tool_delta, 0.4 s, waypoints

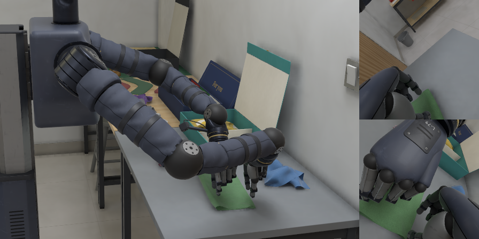R 228 703 1507, 0 100 1, -16 -1 99, 20, tips 15 23 124, 15 72 126, 6 44 74, -10 40 66, -22 39 60. L 126 700 1505, 0 100 -2, -18 2 98, 20, tips 15 -22 124, 15 -71 125, 6 -43 75, -10 -40 66, -21 -39 59. Base. Camera 1556, 1 31 95, 100 -2 0

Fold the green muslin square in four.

R501504502500500500501t500500500i500500500m500500500r501500500l501500499 L502490505500500500501t500500500i500499501m500500499r500500500l500500500 B500500500
